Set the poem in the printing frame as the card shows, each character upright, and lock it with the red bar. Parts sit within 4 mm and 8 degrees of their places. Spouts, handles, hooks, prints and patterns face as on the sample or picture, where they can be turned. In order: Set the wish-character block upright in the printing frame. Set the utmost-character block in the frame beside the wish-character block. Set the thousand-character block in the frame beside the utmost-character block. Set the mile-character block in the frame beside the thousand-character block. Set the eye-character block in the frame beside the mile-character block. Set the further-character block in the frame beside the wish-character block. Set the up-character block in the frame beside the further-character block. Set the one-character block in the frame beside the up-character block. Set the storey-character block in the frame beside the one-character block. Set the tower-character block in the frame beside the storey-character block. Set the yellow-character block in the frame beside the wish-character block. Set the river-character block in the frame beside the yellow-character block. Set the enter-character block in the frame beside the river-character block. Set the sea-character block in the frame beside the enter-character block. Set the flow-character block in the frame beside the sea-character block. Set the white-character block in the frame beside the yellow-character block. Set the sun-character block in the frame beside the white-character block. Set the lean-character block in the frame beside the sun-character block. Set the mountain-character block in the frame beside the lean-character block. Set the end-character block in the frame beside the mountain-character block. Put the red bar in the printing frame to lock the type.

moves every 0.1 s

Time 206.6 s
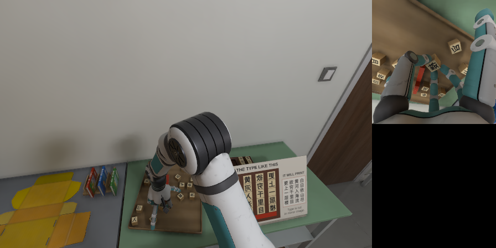C536 R470705365500600500414500551027t500478647i604466637m513517647r488516647l397467637e506561314

hold
Ri499500500r501497498
Ri501499499
R502497501i501499499l499500499
R505495503t500504498i499500500
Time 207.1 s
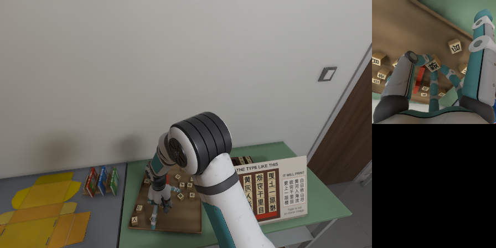C536 R471705365500600500414500551026t500478647i603466637m513517647r488516646l398467638e507561314

R512490508500499500500
R520486513500497500500l501500500
R531484522500494500500
R541484529500492500500
R549488534500491500500
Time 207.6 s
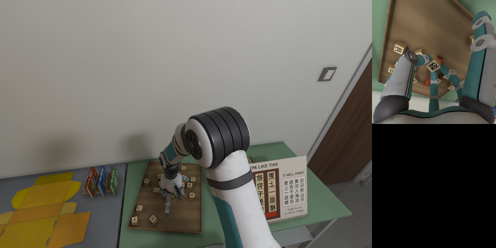C536 R486698376500600500410500543026t500478647i601467638m513517647r488516646l399467638e515558315

R554493535500491500500
R556497536500491500500
R558499535500490499500
R559499533501490499500
R560499531501490499500
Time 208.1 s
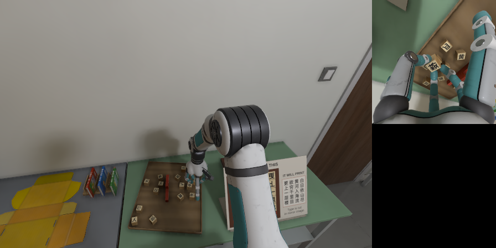C536 R516697395500600500403500526026t500478647i601467638m513517647r488516646l399467638e528561324

R561499530501491500500
R562499527500491500500
R563499525500491499500
R564500522501491499500
R564499520501491499500
